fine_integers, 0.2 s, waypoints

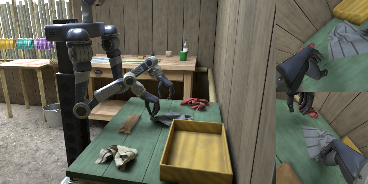R 429 -99 63, 3 1 -100, 94 35 3, 0, tips 13 38 125, 18 52 126, 4 51 125, -13 46 122, -28 49 109. L 466 113 90, -8 -6 -99, -99 11 8, 35, tips 15 -22 124, 21 -72 125, 4 -72 126, -13 -73 122, -28 -74 109. Base. Camera 684 -1299 580, -26 92 -30, 96 26 -2
42896,-9931,6303,17868,25634,467,0,1348,3829,12527,1814,5187,12589,400,5057,12536,-1272,4639,12204,-2783,4919,10896,46571,11303,9008,20304,-22626,-196,3535,1479,-2168,12414,2090,-7193,12533,383,-7213,12550,-1275,-7250,12166,-2795,-7388,10917,0,0,0

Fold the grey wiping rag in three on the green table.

42884,-9927,6310,17869,25633,469,0,1751,6635,11371,1961,3513,11953,463,4382,12180,-1273,4638,12206,-2776,4915,10897,48106,9397,8147,20120,-22827,-99,3524,1493,-2141,12416,2087,-7143,12530,386,-7221,12547,-1271,-7279,12162,-2789,-7407,10917,-13,-22,2
